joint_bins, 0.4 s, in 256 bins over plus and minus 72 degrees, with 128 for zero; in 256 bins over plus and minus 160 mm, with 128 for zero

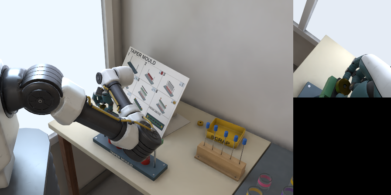R joints -2 48 115 63 -71 -21, 413 -331 948, -1 0 -100, 77 64 -1, 13, tips 17 27 106, 17 67 107, 7 43 70, -10 40 62, -21 40 56. Torso joints 431. Base. Camera -649 -318 1729, 81 -15 -56, -17 -98 1

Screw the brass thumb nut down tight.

128 93 137 55 107 189 0 128 131 127 129 126 127 128 128 125 128 128 126 128 129 126 128 128 128 128
